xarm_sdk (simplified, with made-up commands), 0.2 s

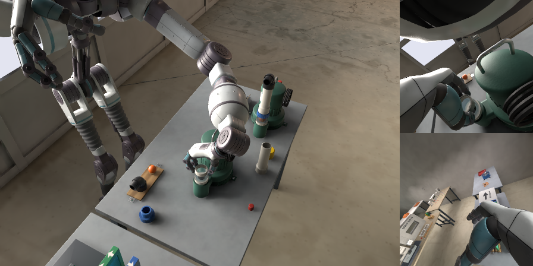R 619 -372 784, 79 34 -51, 22 -94 -28, 119, tips 21 -14 152, 30 130 154, 6 130 155. L 672 -27 143, 1 -2 -100, 97 25 0, 41, tips 23 -27 153, 34 -87 155, 9 -90 155. Base. Camera 1171 -657 1125, -45 55 -70, 77 64 1
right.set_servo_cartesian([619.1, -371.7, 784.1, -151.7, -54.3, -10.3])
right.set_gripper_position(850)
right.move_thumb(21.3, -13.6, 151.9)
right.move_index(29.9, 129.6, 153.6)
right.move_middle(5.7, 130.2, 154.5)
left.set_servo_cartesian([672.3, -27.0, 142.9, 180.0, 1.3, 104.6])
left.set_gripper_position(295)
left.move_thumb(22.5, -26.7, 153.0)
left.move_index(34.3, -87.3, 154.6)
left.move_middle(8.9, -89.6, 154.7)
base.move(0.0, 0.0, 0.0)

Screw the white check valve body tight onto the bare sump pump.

right.set_servo_cartesian([618.8, -372.2, 784.2, -151.6, -54.3, -10.4])
left.set_servo_cartesian([672.5, -28.3, 143.7, 179.5, 0.3, 74.4])
left.set_gripper_position(191)
left.move_thumb(22.6, -55.3, 145.0)
left.move_index(32.4, -74.1, 151.4)
left.move_middle(8.4, -74.1, 150.0)
